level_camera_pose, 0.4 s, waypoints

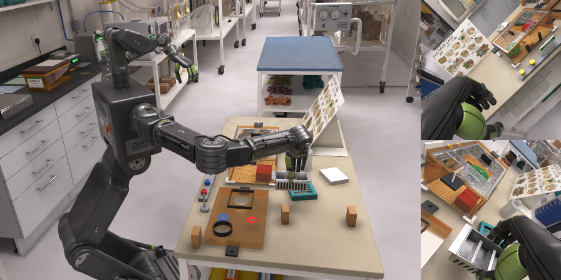R 250 712 1158, 0 100 0, 16 0 99, 52, tips 15 12 124, 21 79 125, 4 79 126, -13 80 122, -28 75 109. L -154 552 1817, 0 100 0, -93 0 37, 31, tips 15 -24 125, 21 -70 126, 4 -70 125, -12 -70 122, -28 -73 109. Base. Camera 1665, -2 44 90, 100 5 0
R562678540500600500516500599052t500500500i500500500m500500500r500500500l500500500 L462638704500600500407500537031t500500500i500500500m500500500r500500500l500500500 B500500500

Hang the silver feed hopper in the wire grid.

R552658568499600500517500599037t500519497i500491499m501493498r500498500 L462638705500600500407500537031i500501500m500499500
